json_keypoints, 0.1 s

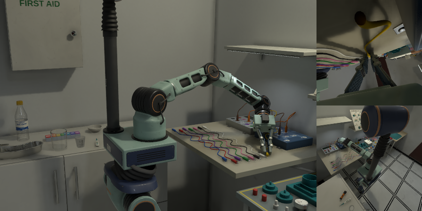R 553 -113 21, -45 -68 -57, 84 -55 0, 10. Base. Camera -482 -1178 555, 41 88 -23, 91 -42 0
{"arm": {"points": [607.1, -31.2, 90.2, 540.5, -105.1, 21.4, 565.8, -121.8, 21.4]}, "base": [0.0, 0.0, 0.000]}

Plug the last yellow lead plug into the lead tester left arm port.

{"arm": {"points": [607.6, -31.6, 88.6, 545.6, -108.3, 19.5, 562.3, -119.2, 19.5]}}
